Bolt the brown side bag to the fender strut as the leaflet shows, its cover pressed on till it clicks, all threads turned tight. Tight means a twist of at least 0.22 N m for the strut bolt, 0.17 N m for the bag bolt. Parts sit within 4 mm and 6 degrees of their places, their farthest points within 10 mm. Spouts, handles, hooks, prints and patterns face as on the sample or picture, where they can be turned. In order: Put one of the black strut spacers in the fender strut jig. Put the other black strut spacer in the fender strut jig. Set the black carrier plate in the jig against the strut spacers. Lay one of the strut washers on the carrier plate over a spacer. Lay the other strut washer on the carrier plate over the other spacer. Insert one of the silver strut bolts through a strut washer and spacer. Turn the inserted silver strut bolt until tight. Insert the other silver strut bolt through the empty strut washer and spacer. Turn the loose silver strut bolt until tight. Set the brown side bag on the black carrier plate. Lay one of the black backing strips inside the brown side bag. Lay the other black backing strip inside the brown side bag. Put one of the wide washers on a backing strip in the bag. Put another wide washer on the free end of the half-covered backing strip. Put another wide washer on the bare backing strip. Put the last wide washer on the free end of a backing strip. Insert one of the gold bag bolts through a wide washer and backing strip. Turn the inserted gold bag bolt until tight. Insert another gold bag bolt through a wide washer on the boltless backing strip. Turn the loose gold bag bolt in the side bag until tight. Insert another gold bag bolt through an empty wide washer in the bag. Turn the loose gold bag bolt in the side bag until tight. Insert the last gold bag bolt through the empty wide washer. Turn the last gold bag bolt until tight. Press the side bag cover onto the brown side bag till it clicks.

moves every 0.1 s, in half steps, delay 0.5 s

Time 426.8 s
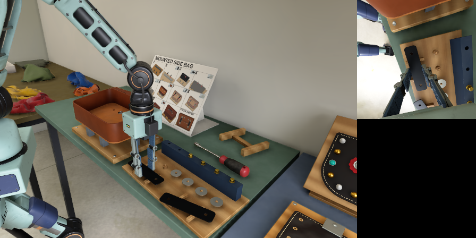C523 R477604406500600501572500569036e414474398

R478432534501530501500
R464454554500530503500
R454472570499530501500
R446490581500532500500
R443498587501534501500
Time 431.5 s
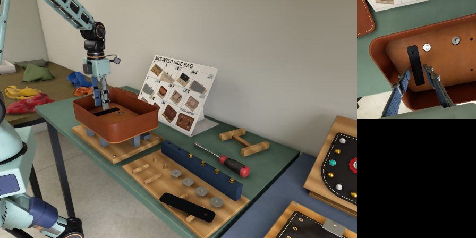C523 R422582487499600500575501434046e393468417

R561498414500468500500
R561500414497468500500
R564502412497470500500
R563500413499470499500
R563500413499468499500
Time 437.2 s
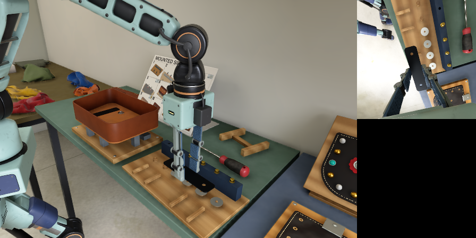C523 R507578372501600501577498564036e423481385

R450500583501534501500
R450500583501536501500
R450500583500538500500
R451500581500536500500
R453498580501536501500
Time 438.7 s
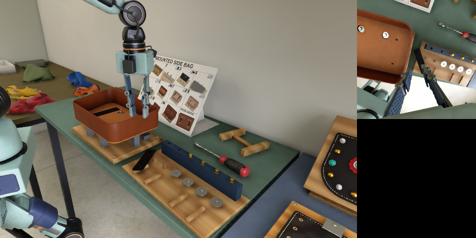C523 R470569433502600499596498471032e392466404

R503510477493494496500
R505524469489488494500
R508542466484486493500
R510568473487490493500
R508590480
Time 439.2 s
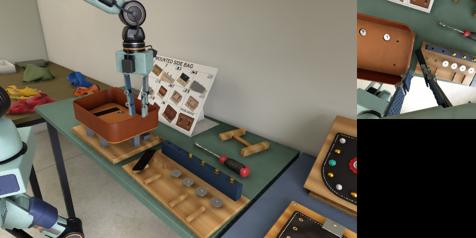C523 R470569433501600500595499469032e393467404

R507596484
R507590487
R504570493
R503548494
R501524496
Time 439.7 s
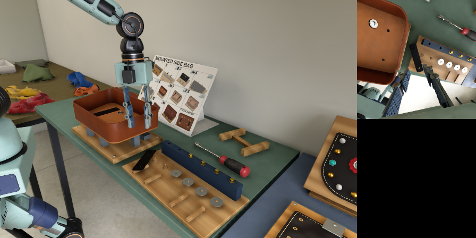C523 R471579426506599490597491479043e395467405

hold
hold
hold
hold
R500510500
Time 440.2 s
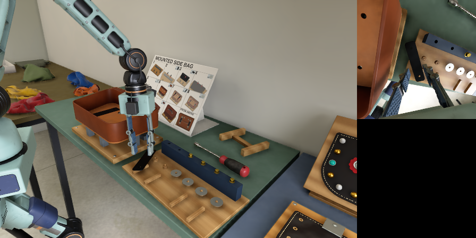C523 R473600423507599489597491479043e407471407

R501522499500498497500
R503522497
R503516497
R501512499
R500512500
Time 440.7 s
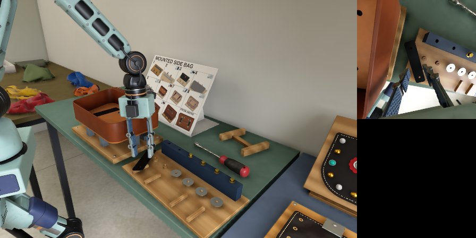C523 R473601423507599489597491479043e408472407

R500506500
hold
hold
R500500500500500500490
hold
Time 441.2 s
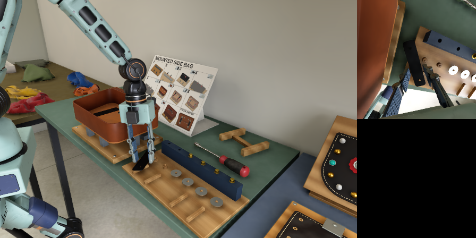C523 R473606422508599489597490479043e411473408

hold
hold
hold
R500500500500500500496
hold
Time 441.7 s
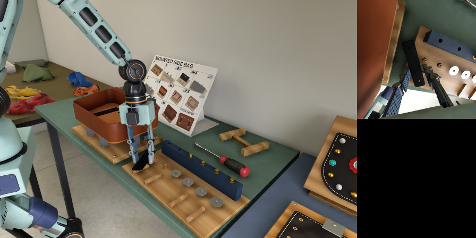C523 R473607422508599489597490479039e411473408

hold
R496482499501504499500
R490460496504508499500
R479438488510516496500
R472424481513526493500
R473416479515530493500
R483418480515528493500
R504434482511522497500
R524452487507516499500
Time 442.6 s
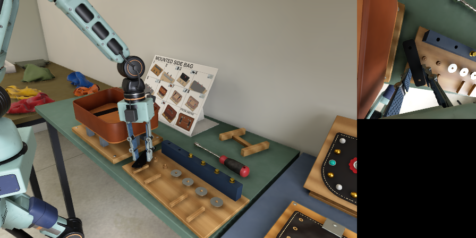C523 R472602422509599490597489476036e407471407

R544472498506514500500
R548482508506514497500
R530480527504510499500
R503472548503506503500
R474464567500500508500
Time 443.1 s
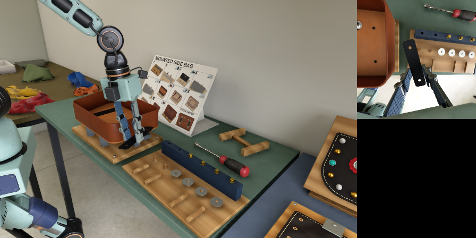C523 R468582416514599501587488453036e385465401

R454460578499496513500
R440462584497496514500
R434472581499496516500
R440490573502500513500
R450510563502508510500
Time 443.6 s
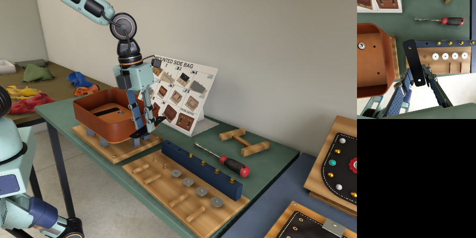C523 R475575422514599503582491443036e389466402

R465538544503516506500
R476562527503520503500
R485578516503522503500
R489584511501522501500
R494570506501514501500
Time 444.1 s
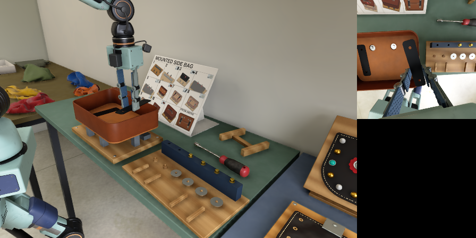C523 R460567443502600502584499445036e386465404

R499544501501504499500
R500520500
hold
R500498500
hold
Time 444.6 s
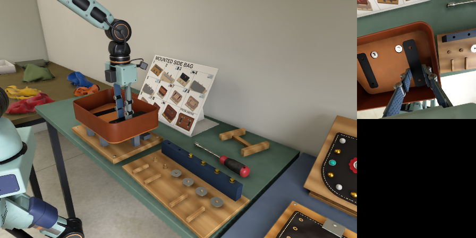C523 R454584450499600503572503431036e393467407

hold
R500504500
R501510499500500503500
hold
R500502500
hold
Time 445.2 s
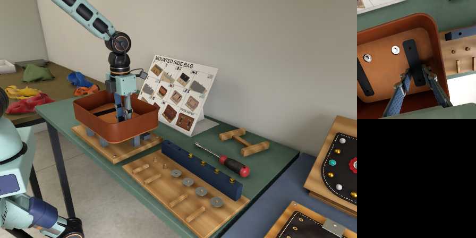C523 R453590451499600503571503430036e395468409

hold
R500500500500500500510
hold
hold
hold
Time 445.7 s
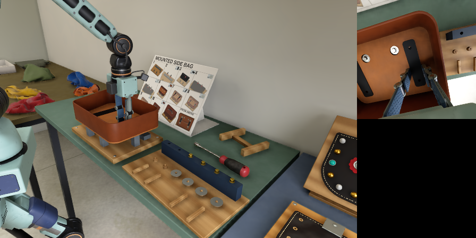C523 R454591451498600503571504430036e397468409

hold
hold
R500480500
R501456499
R503430497
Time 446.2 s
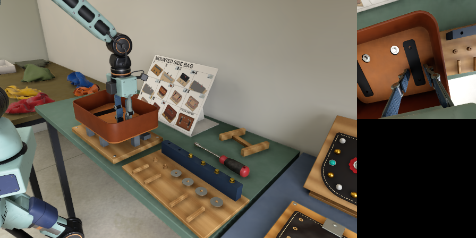C523 R453591451498600503571504430046e397468409

R506414494
R514412486
R527424473
R546448456500502500500
R562468440499502499500
R570486431497502500500
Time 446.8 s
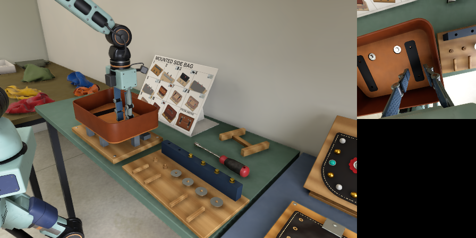C523 R454582450498600503571504430046e392467407

R577496427497504500500
R578502426
R578502423497502497500
R578500426497504497500
R577502427
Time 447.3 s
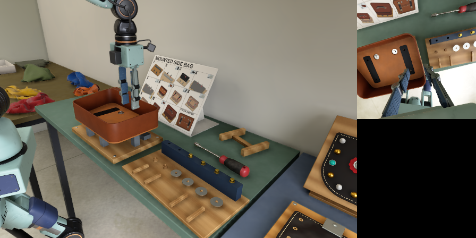C523 R463564441499600504571503429046e388466404

R571512433499502499500
R564524437497502497500
R550544451
R535566467499502499500
R518586484
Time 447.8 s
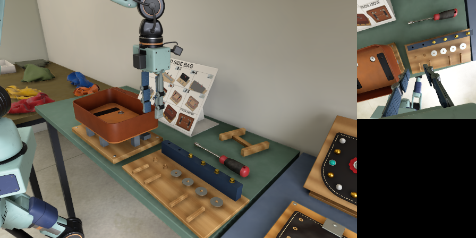C523 R485564421499600502568502427046e402469403

R507600493
R501602499
R500594500
R499570501
R497546500
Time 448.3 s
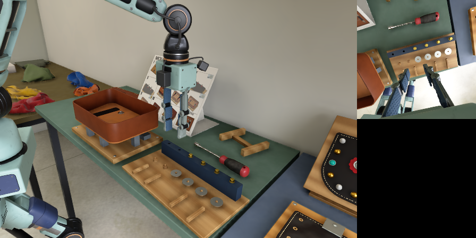C523 R500573406499600501567501426046e417476400

R500522500
hold
hold
hold
R499512501500500500494
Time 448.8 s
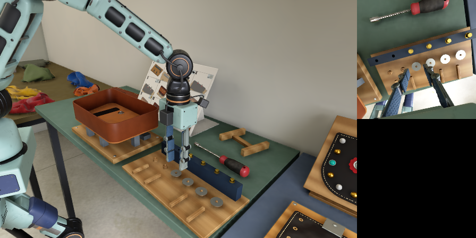C523 R501598405499600501567501426046e427482401

R499524501
R500526500
R500516500
R499508499
hold
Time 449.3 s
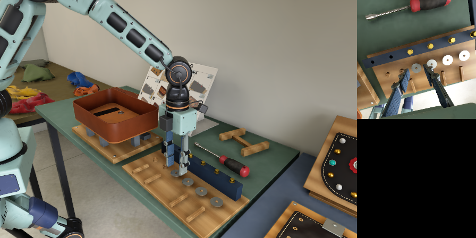C523 R501601405500600501567501426046e428483401

hold
hold
R500500500500500500490
hold
hold
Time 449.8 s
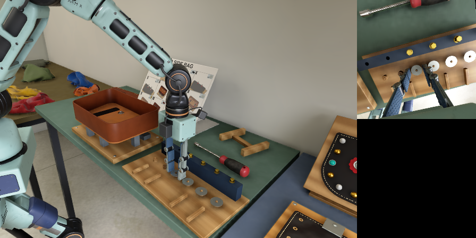C523 R501606405500600501567501426040e430484401

hold
hold
R500500500500500500496
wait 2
R500480500
R501454501
R501426501
R500408500
R499398501
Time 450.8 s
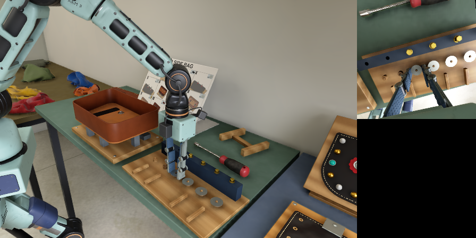C523 R501606405500600501567501426033e430484401

R494396506
R486410520
R474430536
R460454556500498500500
R446476573
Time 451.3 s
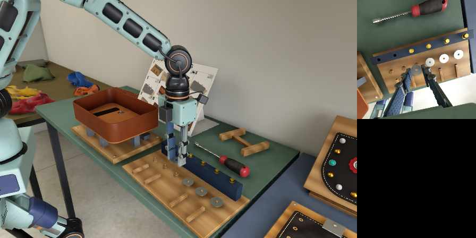C523 R501594405500600501567500426033e424480400

R439490583
R436496588
R436500588501498501500
R434502587
R433500588501498501500
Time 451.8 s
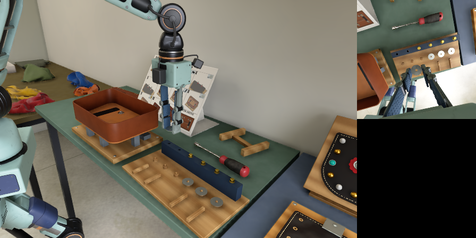C523 R497571411500600501567500426033e412473402

R436500588
R436500588500498503500
R437500587
R436500586501498501500
R434500587
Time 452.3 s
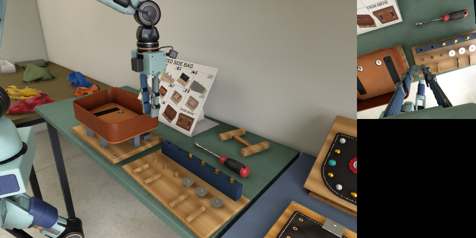C523 R479569434501600501568500427033e400469406

R435500590
R437500587500498500500
R436500586
R436502586501498501500
R439508583
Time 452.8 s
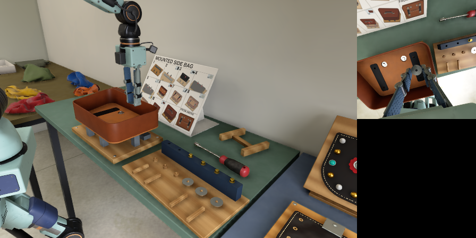C523 R461569458500600500569500428033e394468410

R444518577501498501500
R458532557
R476546533
R490562513
R497572503
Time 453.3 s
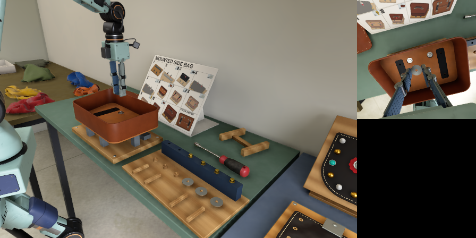C523 R441569484500600500570500429033e394469417

R500562500
R501542499
R501520499
hold
R500500500
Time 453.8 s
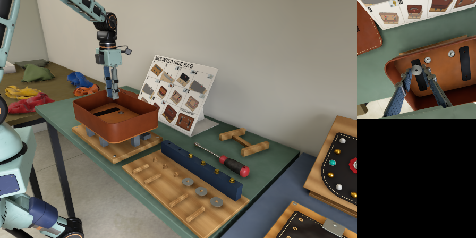C523 R432577497499600500571500429033e398472425

hold
hold
R500506500
R499510499
R499508499
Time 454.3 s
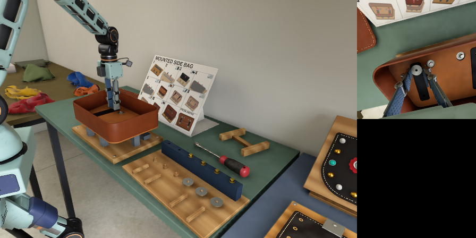C523 R432589497499600500571501429033e401474428

hold
hold
R501500501500500500510
R501500501500500500507
R500500500
hold
